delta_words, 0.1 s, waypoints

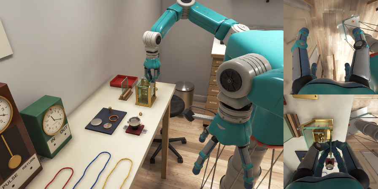R 39 465 934, 0 100 0, 43 0 -90, 2, tips 0 -7 123, 8 0 123, 0 8 123, -8 0 123. L 176 370 322, 0 100 0, -40 0 92, 126, tips 0 73 123, 73 0 123, 0 -73 123, -73 0 123. Base. Camera 604, -2 51 86, 100 3 0

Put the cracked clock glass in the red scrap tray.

R up 24 near 1 tipaway 0 close 2t500514491i482500488m500481488r518500489 L right 0 B500500500
